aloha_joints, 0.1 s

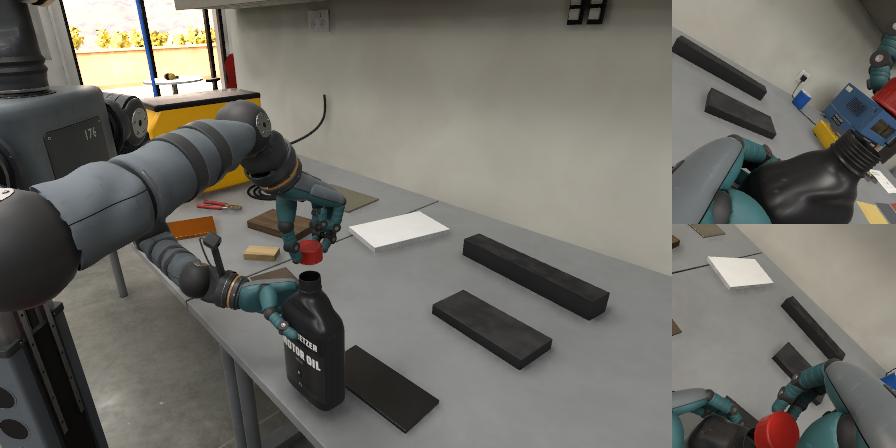R joints 93 37 -84 110 -98 61 -158, 434 -3 290, 0 0 -100, 59 80 0, 33, tips 14 22 124, 24 70 125, 6 71 125, -10 43 56, -22 42 51. L joints -8 17 -44 113 -59 -42 149, 428 1 149, 67 -70 -26, -72 -69 0, 51, tips 15 -13 124, 21 -79 125, 4 -80 125, -13 -79 122, -28 -78 109. Torso joints 733. Camera 535 -576 588, -10 91 -41, 100 9 -3
[-0.131, 0.303, -0.767, 1.974, -1.022, -0.735, 2.592, 0.54, 0.015, -0.013, 0.124, 0.021, -0.079, 0.125, 0.004, -0.080, 0.125, -0.013, -0.079, 0.122, -0.028, -0.078, 0.109, 1.622, 0.649, -1.470, 1.915, -1.718, 1.072, -2.757, 0.34, 0.014, 0.022, 0.124, 0.024, 0.070, 0.125, 0.006, 0.071, 0.125, -0.010, 0.043, 0.056, -0.022, 0.042, 0.051, 0.733]

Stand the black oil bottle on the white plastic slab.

[-0.134, 0.302, -0.765, 1.969, -1.029, -0.730, 2.600, 0.38, 0.016, -0.047, 0.116, 0.020, -0.060, 0.122, 0.004, -0.070, 0.123, -0.013, -0.076, 0.121, -0.028, -0.076, 0.109, 1.616, 0.652, -1.473, 1.916, -1.724, 1.067, -2.759, 0.18, 0.016, 0.036, 0.122, 0.023, 0.065, 0.124, 0.006, 0.064, 0.123, -0.010, 0.043, 0.056, -0.022, 0.042, 0.050, 0.733]
